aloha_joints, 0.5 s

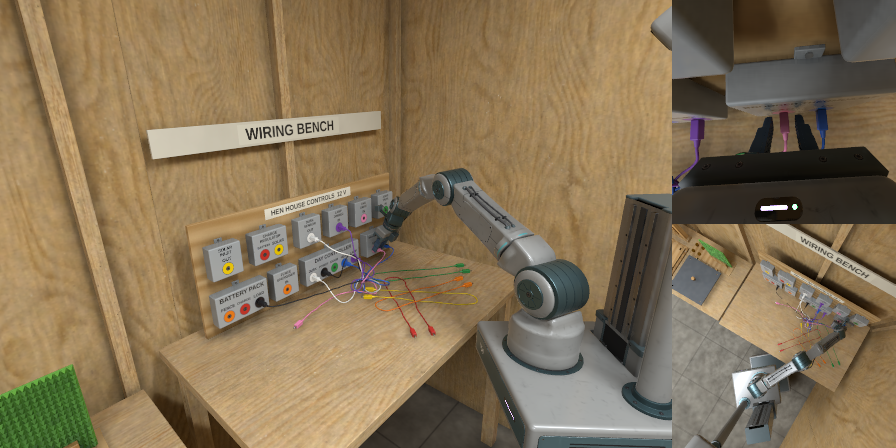R joints 64 59 -4 61 29 35 -45, 418 -685 79, 39 -33 -86, -64 -76 0, 31. Torso joints 519. Base. Camera 445 765 658, 9 -95 -31, -100 -8 -5
[1.115, 1.035, -0.078, 1.057, 0.507, 0.613, -0.792, 0.28, 0.519, 0.000, 0.000, 0.000]

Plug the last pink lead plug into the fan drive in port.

[1.116, 0.879, -0.100, 1.126, 0.482, 0.700, -0.765, 0.28, 0.519, 0.000, 0.000, 0.000]
